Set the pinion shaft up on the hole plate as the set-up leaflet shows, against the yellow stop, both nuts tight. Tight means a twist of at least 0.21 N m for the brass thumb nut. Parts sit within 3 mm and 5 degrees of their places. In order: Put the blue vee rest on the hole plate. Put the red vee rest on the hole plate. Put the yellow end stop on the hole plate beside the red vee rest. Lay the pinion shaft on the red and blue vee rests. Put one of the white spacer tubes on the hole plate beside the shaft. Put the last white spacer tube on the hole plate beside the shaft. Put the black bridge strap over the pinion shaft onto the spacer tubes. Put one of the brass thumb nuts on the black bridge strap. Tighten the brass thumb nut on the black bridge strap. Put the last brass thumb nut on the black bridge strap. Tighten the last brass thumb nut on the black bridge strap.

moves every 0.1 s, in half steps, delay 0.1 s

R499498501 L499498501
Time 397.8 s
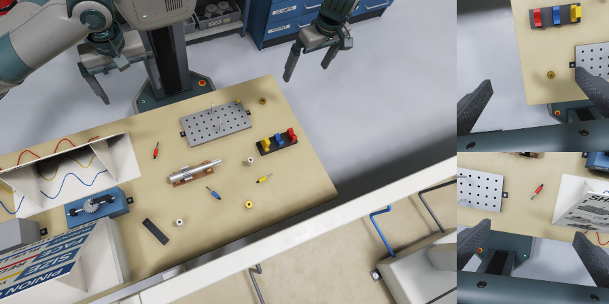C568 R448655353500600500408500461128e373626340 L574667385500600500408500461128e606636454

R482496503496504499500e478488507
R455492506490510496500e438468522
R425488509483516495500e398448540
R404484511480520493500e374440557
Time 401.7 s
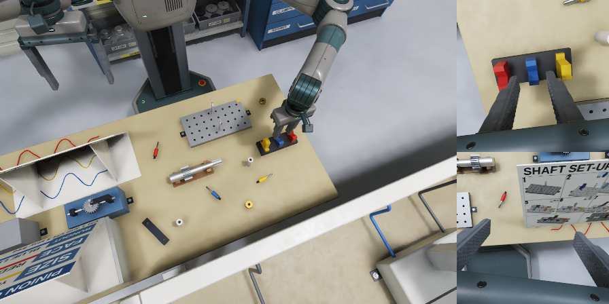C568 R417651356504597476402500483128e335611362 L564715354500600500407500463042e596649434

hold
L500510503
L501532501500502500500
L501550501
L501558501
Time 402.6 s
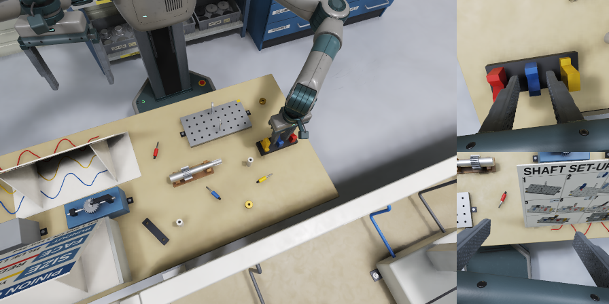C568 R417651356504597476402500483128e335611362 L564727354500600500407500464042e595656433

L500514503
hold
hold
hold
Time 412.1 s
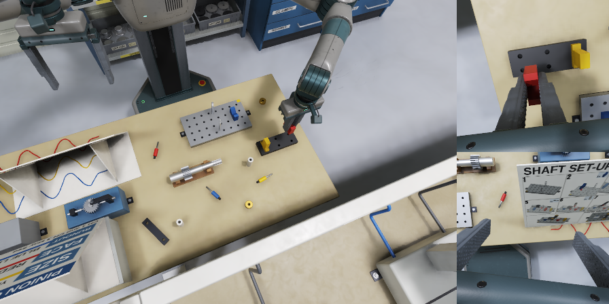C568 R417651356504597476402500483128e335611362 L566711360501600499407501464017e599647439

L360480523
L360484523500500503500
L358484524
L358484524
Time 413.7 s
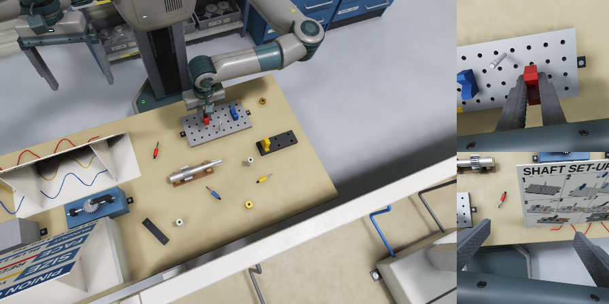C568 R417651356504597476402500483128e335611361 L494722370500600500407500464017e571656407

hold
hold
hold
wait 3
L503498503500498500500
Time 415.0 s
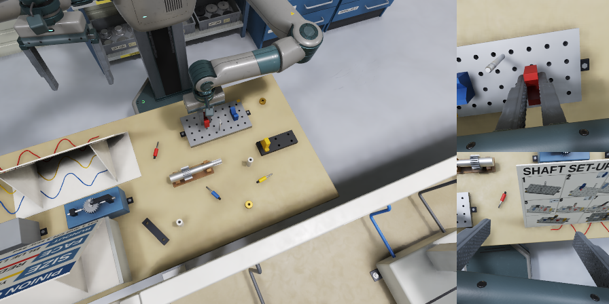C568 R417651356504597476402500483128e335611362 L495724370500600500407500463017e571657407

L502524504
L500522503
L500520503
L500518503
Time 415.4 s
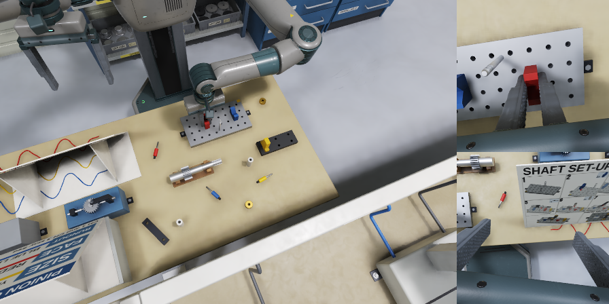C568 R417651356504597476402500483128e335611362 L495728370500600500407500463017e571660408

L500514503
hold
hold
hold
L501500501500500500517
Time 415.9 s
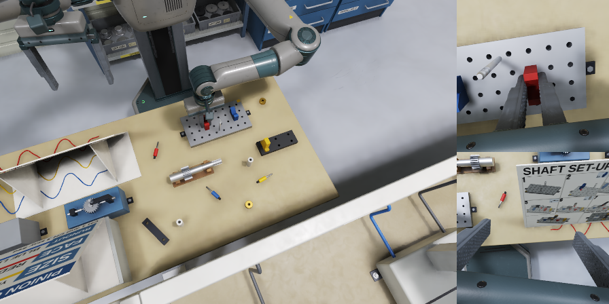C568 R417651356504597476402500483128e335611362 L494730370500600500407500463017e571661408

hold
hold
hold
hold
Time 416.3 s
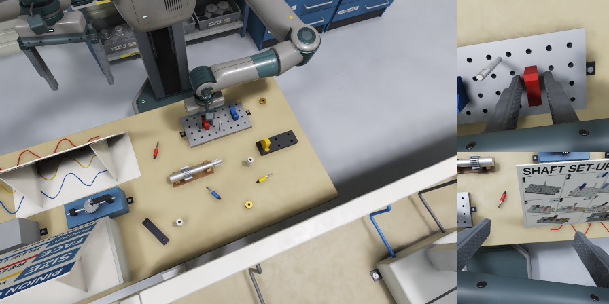C568 R417651356504597476402500483128e335611362 L495730370500600500407500463034e571661408

hold
L500462503
L502426504e504450496
L504390501
L511378499
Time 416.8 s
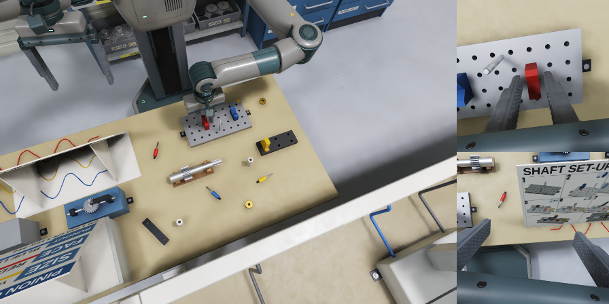C568 R417651356504597476402500483128e335611362 L495724370500600500407500463034e571658407

L538388488
L568410478501500501508
L597450466
L617482459
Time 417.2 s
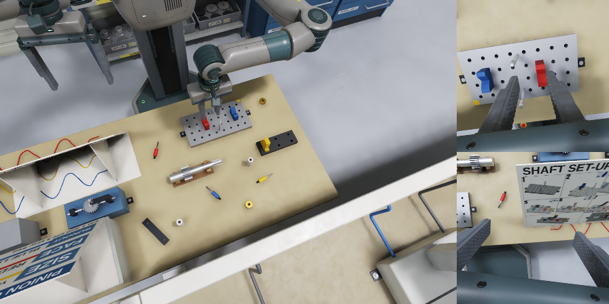C568 R417651356504597476402500483128e335611361 L503706367500600500407500463042e576645411

L625508456
L626518454
L626522454
L628524456
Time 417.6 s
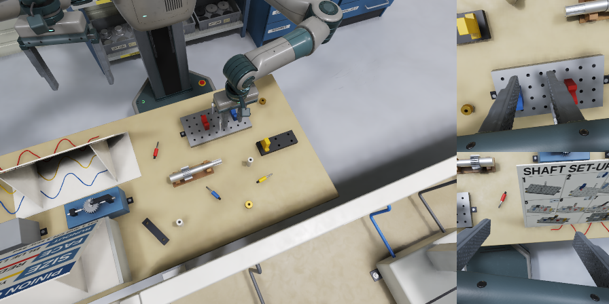C568 R417651356504597476402500483128e335611362 L521707360499600501407499463042e583646417

L629524454
L626524454499502499500
L612522461
L593518468
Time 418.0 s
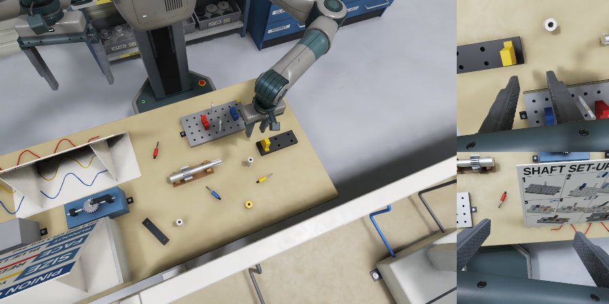C568 R417651356504597476402500483128e335611362 L544712351499600501407499464042e589648424

L560510481
hold
hold
L504498501
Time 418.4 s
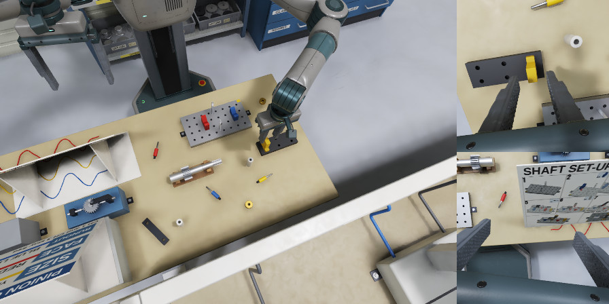C568 R417651356504597476402500483128e335611362 L551713349499600500407499464042e590649425

L501498501
hold
L500512500499498499500
L500534500499496499500
L500554503500496497500
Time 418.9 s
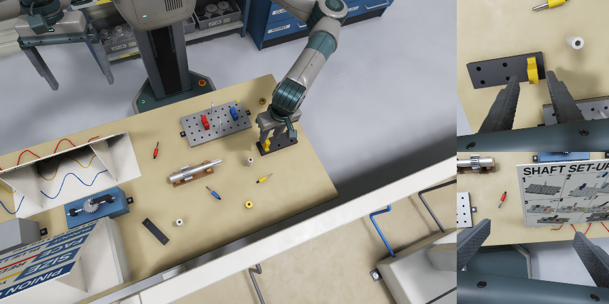C568 R417651356504597476402500483128e335611362 L552715349500600500407500463042e590650425

L500564503
L500558503
L500542503
L500524503
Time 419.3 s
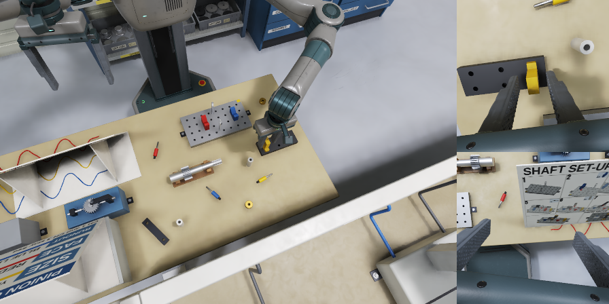C568 R417651356504597476402500483128e335611362 L552725349501600500407501462042e589655425

hold
hold
hold
L500498500499500501460
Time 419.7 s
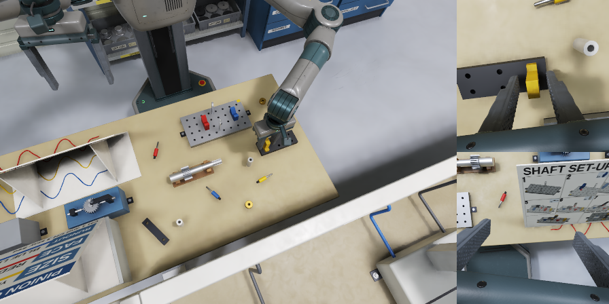C568 R417651356504597476402500483128e335611362 L552726349501600500407501462042e589656425

L501498501499500501460
L500498503500500500466
L500498503
hold
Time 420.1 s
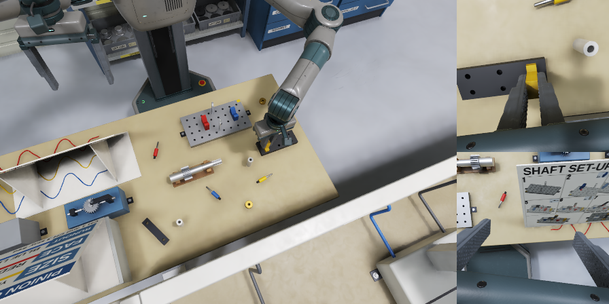C568 R417651356504597476402500483128e335611362 L552726349501600500407501462015e589656425

hold
L500480503
L499458501
L495428503
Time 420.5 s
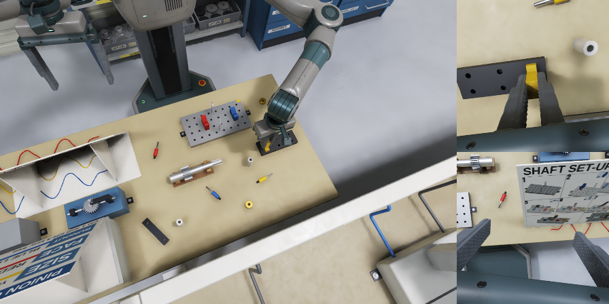C568 R417651356504597476402500483128e335611362 L552724349501600500407501462015e589654425

L483410507
L450416514e491452484
L416432522e483464477
L390452528e471474463
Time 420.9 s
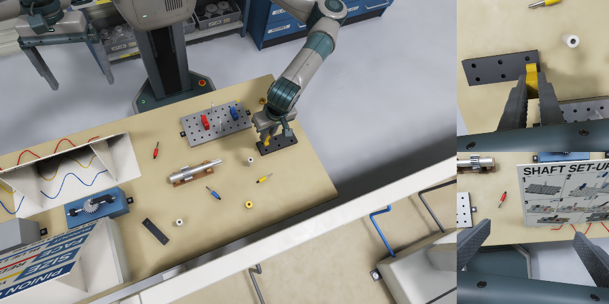C568 R417651356504597476402500483128e335611362 L545711350501600500407501462015e588647423

L377464530501500501500
L374468530
L372470533
L372470533
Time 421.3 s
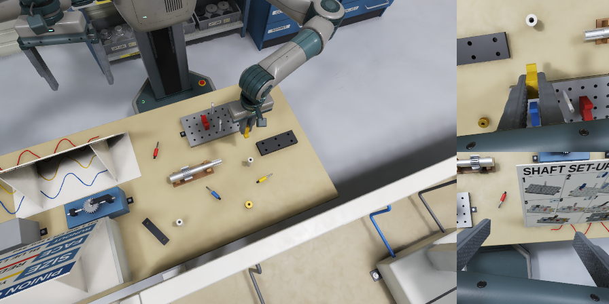C568 R417651356504597476402500483128e335611362 L525706354501600500407501462015e582645416

L373470534
L374472533
L373472532
L373474532500502503500
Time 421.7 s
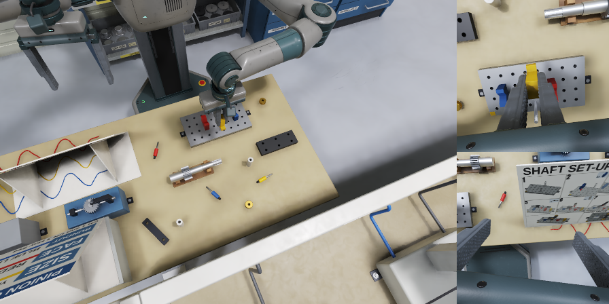C568 R417651356504597476402500483128e335611362 L504702359501600500407501462015e573642408

L374480533
L387504531
L405536525
L436568518
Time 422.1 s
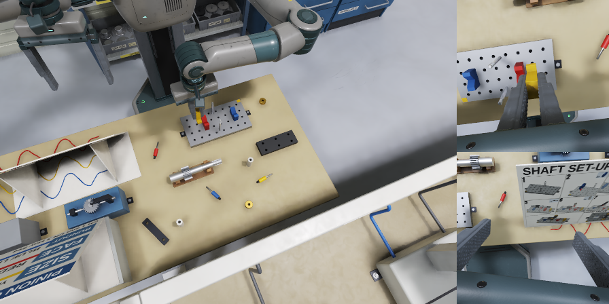C568 R417651356504597476402500483128e335611362 L485702364500600500407500463015e561642400

L465590512
L488594508
L496586504
L500558503
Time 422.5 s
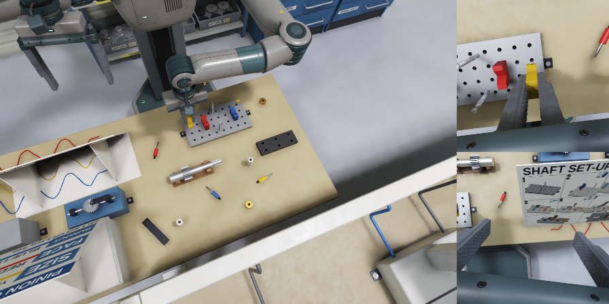C568 R417651356504597476402500483128e335611361 L480716365500600501407500463015e559651398

hold
hold
hold
hold
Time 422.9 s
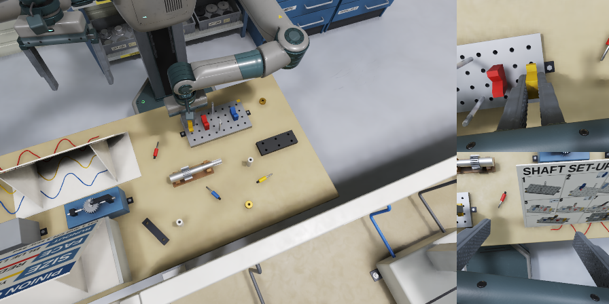C568 R417651356504597476402500483128e335611362 L480720365500600500407500463015e558654398

L503510503
L503520503499500499500
L503526503
L500524503
L500520503
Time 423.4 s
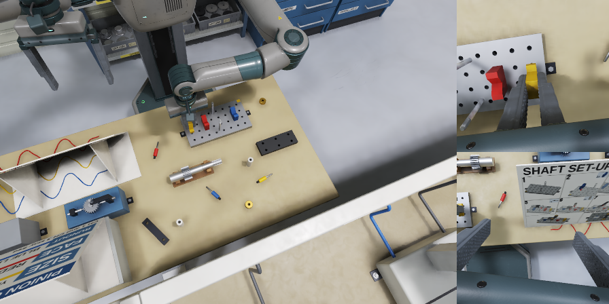C568 R417651356504597476402500483128e335611362 L481724365500600500407500463015e558656399

L500518503
L500514503
hold
hold
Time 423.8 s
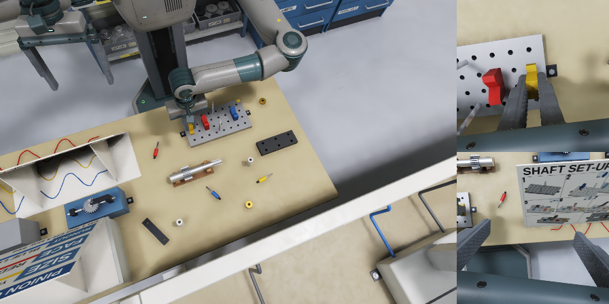C568 R417651356504597476402500483128e335611362 L481726365500600500407500463015e558657399

hold
L500502503500500500519
hold
hold
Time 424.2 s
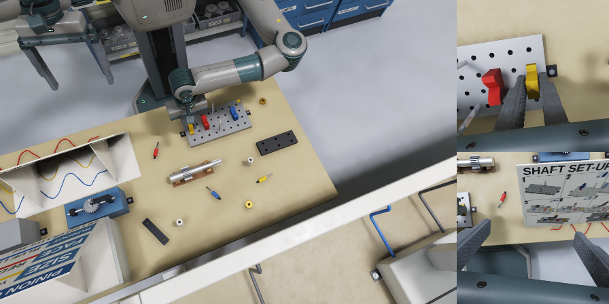C568 R417651356504597476402500483128e335611362 L481727365500600500407500463034e558658399

hold
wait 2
L503462503
L501430501
L501412490499490499500
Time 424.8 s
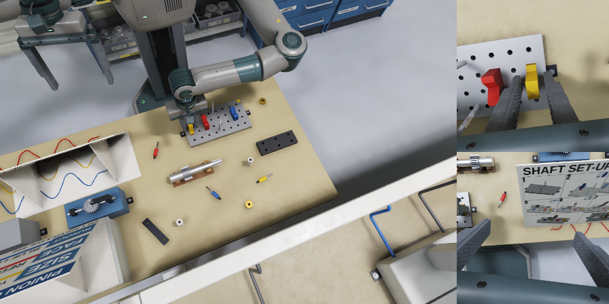C568 R417651356504597476402500483128e335611362 L481724365500600500407500463034e558655399

L500420479500476497500
L499446459497456495500
L498472442497440492500
L499490432495430490500
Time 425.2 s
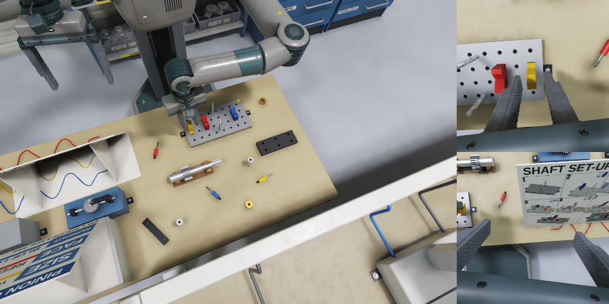C568 R417651356504597476402500483128e335611362 L480713360502600499414502449034e555648396

L500498428495426490538
L500500428495424490500
L500500428494424489500
L500500428494422489500
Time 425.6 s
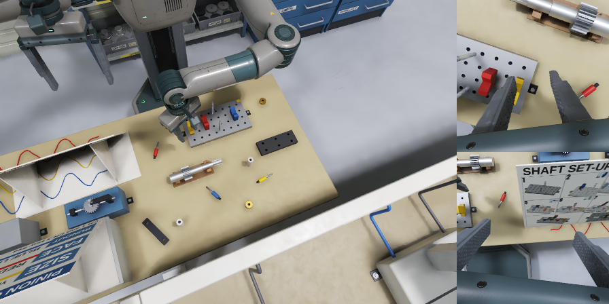C568 R417651356504597476402500483128e335611361 L480713348508600500442505418072e546647392

L498502426494422489500
L498502426494424489500
L500502428494424489500
L499500429492424491500
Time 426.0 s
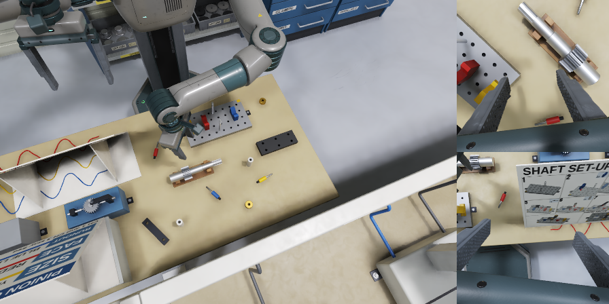C568 R417651356504597476402500483128e335611361 L480713336514599503483505402072e534646388

L499500429492424491500
L497500434492428491500
L498500442494438489500
L499500462494458492500
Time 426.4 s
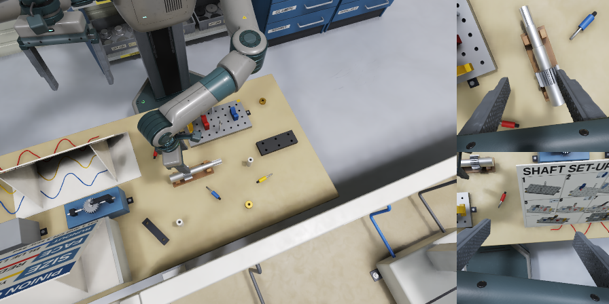C568 R417651356504597476402500483128e335611361 L479714324518598507526502403072e520646385

L500498482496478496500
hold
hold
hold
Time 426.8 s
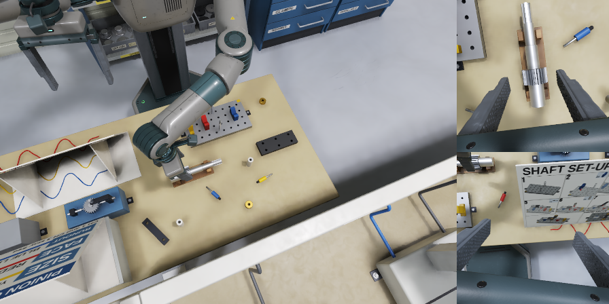C568 R417651356504597476402500483128e335611361 L479714320519598508539500408072e516646384

hold
L500524500500502500500
L501548499500504500500
L501566501
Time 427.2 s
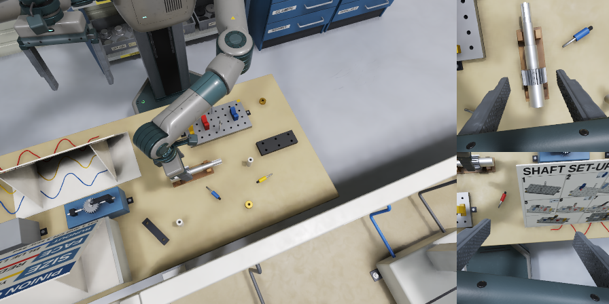C568 R417651356504597476402500483128e335611361 L479715320519598508538500408072e516647384

L503566503
L503562503
L502556504
L500542503
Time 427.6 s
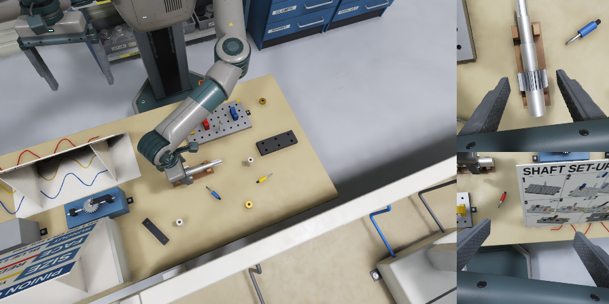C568 R417651356504597476402500483128e335611361 L479725320519598508537500407072e515652384

L500526503
L500512503
hold
hold
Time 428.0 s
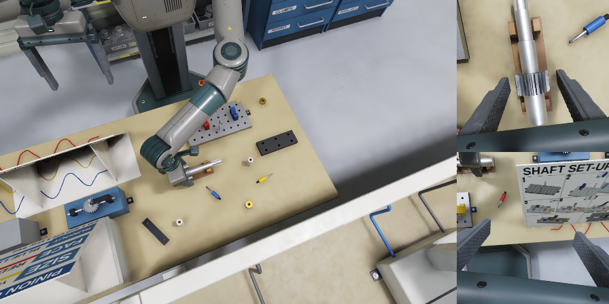C568 R417651356504597476402500483128e335611361 L479731320519598508537500407072e514656385

L500498503500500500460
L502498504500500500460
L502498504500500500460
L501498501499500499490
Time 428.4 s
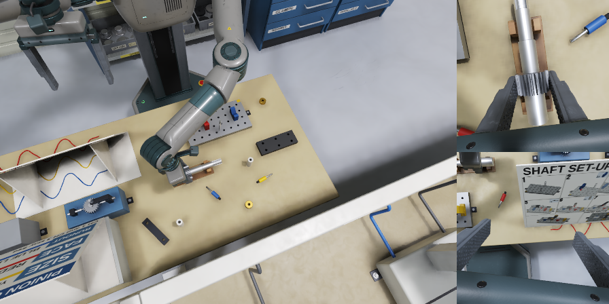C568 R417651356504597476402500483128e335611361 L479731320519598508537500407047e514656385

L501498501500500500490
L501498501500500500490
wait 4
L501478501
L503454503
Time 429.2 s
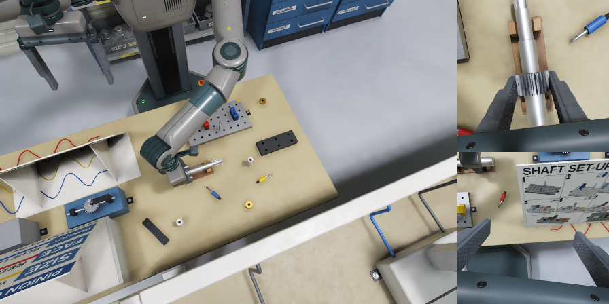C568 R417651356504597476402500483128e335611361 L479731320519598508537500407047e514656385

L506418508
L509394516499496499500
L514400529499472499500
L519426541500444500500
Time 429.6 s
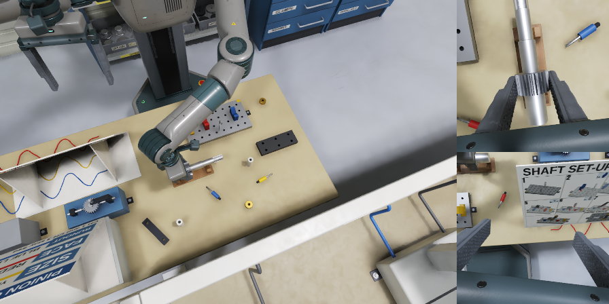C568 R417651356504597476402500483128e335611361 L480718321519598508541500409047e519648385

L529454552501422499500
L532472560501414499500e557492511
L535478563501410499500e570486514
L535480566501410499500e576486520
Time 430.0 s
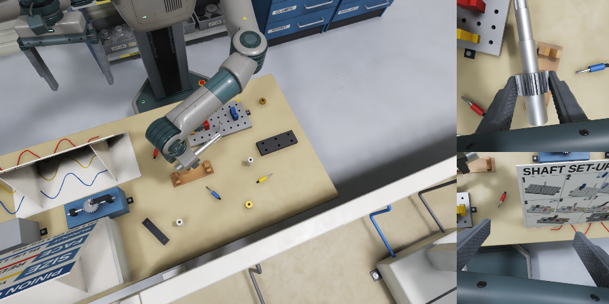C568 R417651355504597476402500483128e335610361 L485713330513598515577499436047e529645387

L535482569501410499500
L535480566501410499500
L535480566503408500500
L534482565503408500500
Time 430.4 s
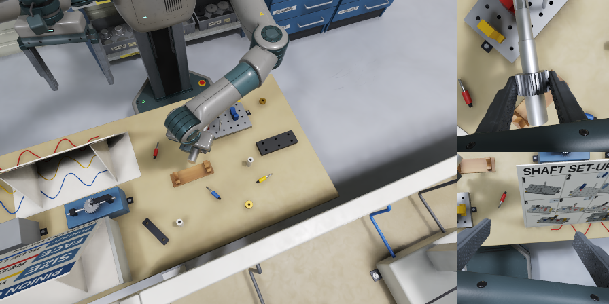C568 R417651356504597476402500483128e335611362 L491711340505598519598499482047e544645391

L534482565501408501500
L534482565501410501500
L535482563503410500500
L533482562503410500500
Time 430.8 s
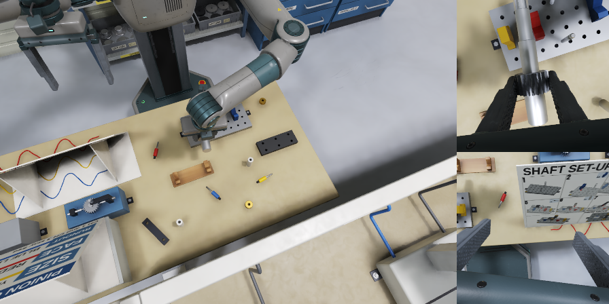C568 R417651356504597476402500483128e335611362 L496709350494598518594500533047e559646399

L533482562503408500500
L533482562501408501500
L535480560501410501500
L536480559503410503500
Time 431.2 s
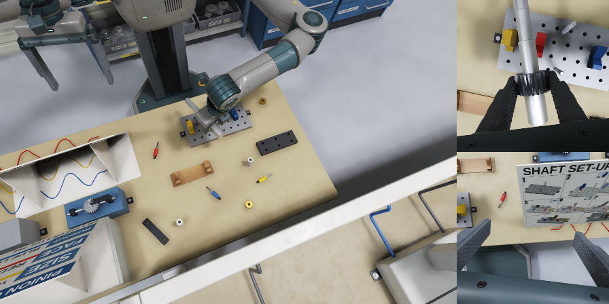C568 R417651356504597476402500483128e335611362 L501707359486598513566500576047e574645408

L536480559503410503500
L537482557503410503500
L537482557501410501500
L537482557501410501500
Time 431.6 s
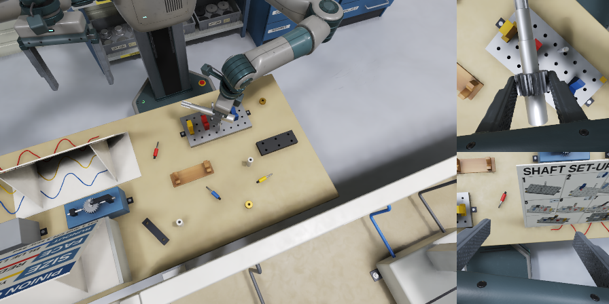C568 R417651356504597476402500483128e335611362 L507706368481598504520500598047e585644420

L537484557501410501500
L536490553501414501500
L528512544500434503500
L519534530501458501500
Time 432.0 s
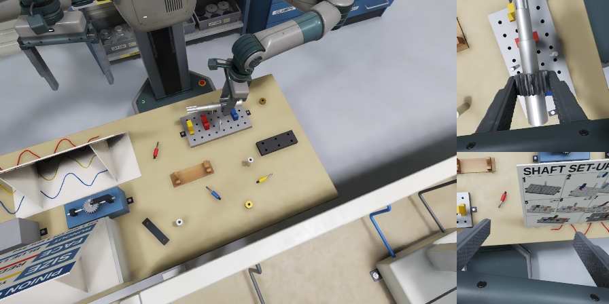C568 R417651356504597476402500483128e335611362 L513705376481598494472500596047e594643431

L510534519
L503520508501492501500
L502502504
hold
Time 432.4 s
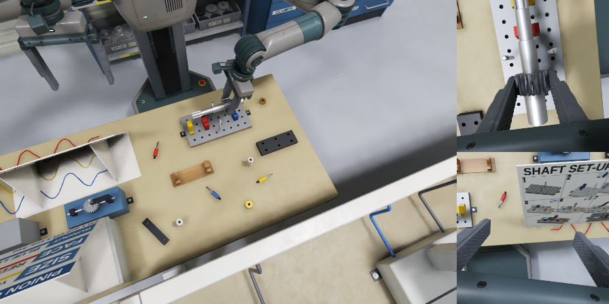C568 R417651356504597476402500483128e335611362 L514710378481598494464499593047e595646433

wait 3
L499492501499500501500
hold
L497492503
hold
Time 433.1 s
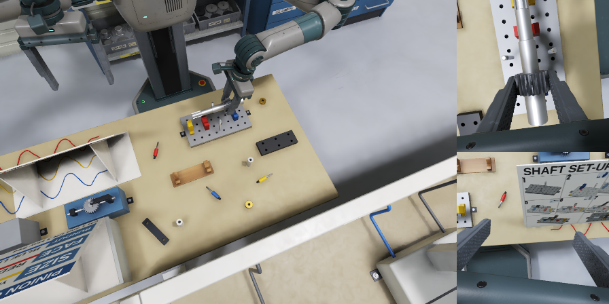C568 R417651356504597476402500483128e335611362 L514710378481598494463499593047e595646433

hold
hold
L499520501499500501500
L499544501497500503500
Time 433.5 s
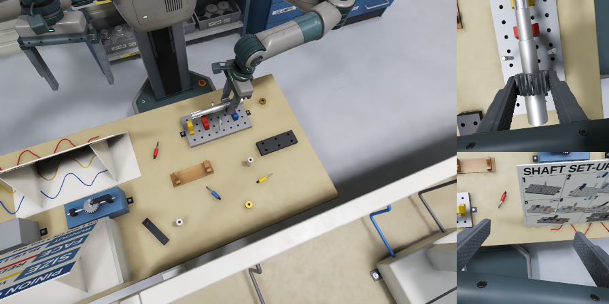C568 R417651356504597476402500483128e335611362 L514711378481598493463499593047e595647433

L499558501
L500554503
L500542503
L500532503
